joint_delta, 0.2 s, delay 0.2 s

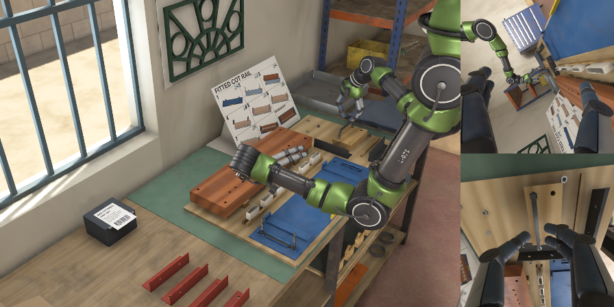R joints 27 11 96 18 -71 153, 552 -424 122, 0 0 -100, -100 1 0, 22, tips 0 -20 146, 12 19 147, -12 19 147. L joints 11 9 92 43 -95 -128, 503 104 191, -24 -93 -27, 57 9 -81, 126, tips 0 79 143, 12 -78 144, -12 -78 145. Torso joints 704. Base. Camera -137 1187 1033, 53 -66 -54, -79 -62 -2

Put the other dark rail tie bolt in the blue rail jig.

R500500500499500500500i500499500m500500500 L512499352723570546500t500501500i500499500m500499499 B500500500
